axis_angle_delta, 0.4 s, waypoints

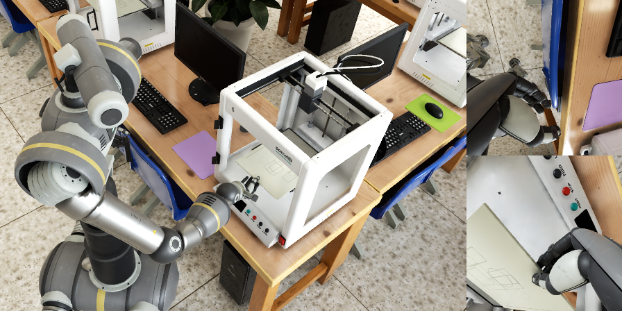R 526 207 203, 49 87 -1, 0 -1 -100, 2, tips 13 31 104, 18 46 106, 3 46 105, -11 46 103, -23 42 91. L 3 414 119, 99 -9 -13, 13 -1 99, 26, tips 13 -20 104, 18 -59 105, 3 -59 105, -10 -59 102, -23 -61 92. Camera 437 -799 1472, 0 66 -75, 99 9 8

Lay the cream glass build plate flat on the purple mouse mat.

right position: 1.2 0.2 0.0; rotation: 0.04 -0.02 1.00 1.4; gripper: 2.2; thumb: 0.0 -0.9 0.0; index: 0.0 1.2 -0.1; middle: 0.0 1.0 0.0; ring: 0.1 0.9 -0.1; little: -0.1 1.3 0.0
left position: 0.0 0.0 0.0; gripper: 2.7; thumb: 0.0 0.0 0.0; index: 0.0 0.0 0.0; middle: 0.0 0.0 0.0; ring: 0.0 0.0 0.0; little: 0.0 0.0 0.0
